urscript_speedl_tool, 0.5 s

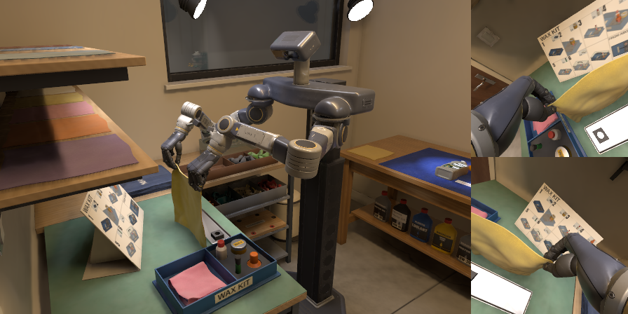R -263 505 1257, 8 99 -12, -84 0 -54, 0, tips 14 40 125, 24 50 125, 7 52 127, -10 43 56, -22 42 51. L -142 505 1051, -4 100 7, 88 0 48, 0, tips 16 -40 124, 25 -50 126, 6 -48 125, -10 -43 56, -22 -42 51. Base. Camera 1576, -1 35 94, 100 3 0

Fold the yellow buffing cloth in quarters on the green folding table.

speedl(in_tool([-0.010, 0.051, 0.053, 0.00, 0.00, 0.00]), a=5) # right
rq_move(255) # right
set_thumb([0.000, 0.000, 0.000]) # right
set_index([0.000, 0.000, 0.000]) # right
set_middle([0.000, 0.000, 0.000]) # right
set_ring([0.000, 0.000, 0.000]) # right
set_little([0.000, 0.000, 0.000]) # right
speedl(in_tool([-0.006, -0.050, 0.056, 0.00, 0.00, 0.00]), a=5) # left
rq_move(255) # left
set_thumb([0.000, 0.000, 0.000]) # left
set_index([0.000, 0.000, 0.000]) # left
set_middle([0.000, 0.000, 0.000]) # left
set_ring([0.000, 0.000, 0.000]) # left
set_little([0.000, 0.000, 0.000]) # left
set_base([0.000, 0.000, 0.000])
